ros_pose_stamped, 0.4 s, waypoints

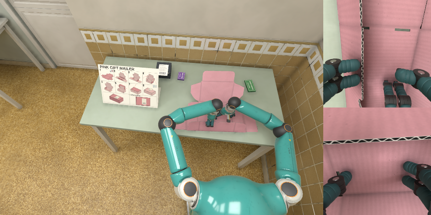R 595 -50 20, 12 2 -99, 1 100 2, 75, tips 0 -47 146, 12 46 147, -12 45 146. L 554 64 64, 13 0 -99, 99 -1 13, 45, tips 0 32 129, 12 -30 130, -12 -30 130. Base. Camera -15 318 1174, 51 5 -86, 4 -100 -3
right_pose: {position: {x: 0.5952, y: -0.0503, z: 0.0201}, orientation: {x: 0.004, y: 0.998, z: 0.011, w: 0.061}}
right_gripper: {position: 0.0750}
right_thumb: {thumb_x: 0.0000, thumb_y: -0.0466, thumb_z: 0.1457}
right_index: {index_x: 0.0115, index_y: 0.0458, index_z: 0.1466}
right_middle: {middle_x: -0.0115, middle_y: 0.0451, middle_z: 0.1463}
left_pose: {position: {x: 0.5543, y: 0.0643, z: 0.0636}, orientation: {x: 0.709, y: 0.702, z: 0.049, w: 0.046}}
left_gripper: {position: 0.0451}
left_thumb: {thumb_x: 0.0000, thumb_y: 0.0324, thumb_z: 0.1293}
left_index: {index_x: 0.0115, index_y: -0.0296, index_z: 0.1299}
left_middle: {middle_x: -0.0115, middle_y: -0.0300, middle_z: 0.1302}
base: {forward: 0.0000, left: 0.0000, turn_left: 0.000}

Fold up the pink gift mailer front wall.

right_pose: {position: {x: 0.5907, y: -0.0508, z: 0.0021}, orientation: {x: 0.002, y: 0.999, z: 0.009, w: 0.052}}
right_gripper: {position: 0.0749}
right_thumb: {thumb_x: 0.0000, thumb_y: -0.0455, thumb_z: 0.1464}
right_index: {index_x: 0.0115, index_y: 0.0461, index_z: 0.1474}
right_middle: {middle_x: -0.0115, middle_y: 0.0454, middle_z: 0.1463}
left_pose: {position: {x: 0.5569, y: 0.0642, z: 0.0632}, orientation: {x: 0.709, y: 0.702, z: 0.050, w: 0.047}}
left_gripper: {position: 0.0472}
left_thumb: {thumb_x: 0.0000, thumb_y: 0.0333, thumb_z: 0.1303}
left_index: {index_x: 0.0115, index_y: -0.0318, index_z: 0.1323}
left_middle: {middle_x: -0.0115, middle_y: -0.0314, middle_z: 0.1326}
